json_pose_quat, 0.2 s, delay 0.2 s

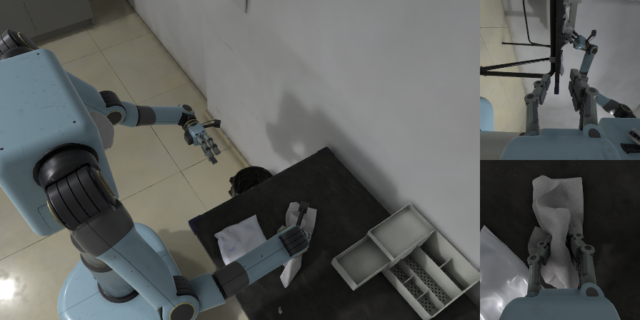R 521 -379 17, 41 30 -86, 63 -77 3, 22. L 465 21 1, 0 -100 -2, 1 -2 100, 36. Camera 59 -737 1185, 33 48 -81, 84 -54 2
{"right": {"position": [0.521, -0.379, 0.017], "rotation": [0.072, -0.907, -0.328, -0.253], "gripper": 0.022}, "left": {"position": [0.465, 0.021, 0.001], "rotation": [0.701, 0.713, 0.002, -0.004], "gripper": 0.036}}

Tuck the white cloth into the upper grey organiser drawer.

{"right": {"position": [0.524, -0.381, 0.067], "rotation": [0.083, -0.911, -0.294, -0.275], "gripper": 0.007}}
